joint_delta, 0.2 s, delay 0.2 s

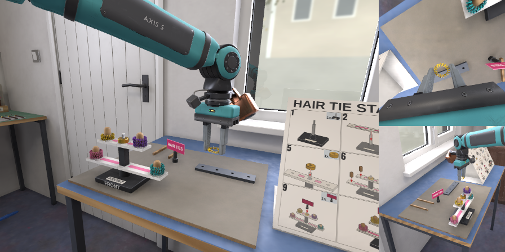R joints 36 11 95 0 73 -21, 628 -416 878, 0 0 -100, 26 97 0, 37. Camera 124 -531 1059, 91 35 -23, 36 -93 3

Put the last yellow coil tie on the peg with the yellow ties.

R437415549500537558496
